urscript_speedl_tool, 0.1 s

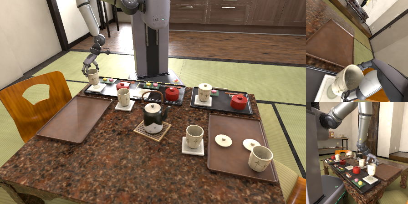R -391 536 1070, 0 100 0, -72 0 -69, 66, tips 12 0 104, 19 82 107, 5 75 105, -9 36 47. Base. Camera 996, -2 58 81, 100 3 0

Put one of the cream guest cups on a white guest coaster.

speedl(in_tool([-0.015, -0.010, 0.019, 0.00, 0.00, 0.00]), a=5)
rq_move(95)
set_thumb([0.000, 0.000, 0.000])
set_index([0.000, 0.000, 0.000])
set_middle([0.000, 0.000, 0.000])
set_ring([0.000, 0.000, 0.000])
set_base([0.000, 0.000, 0.00])
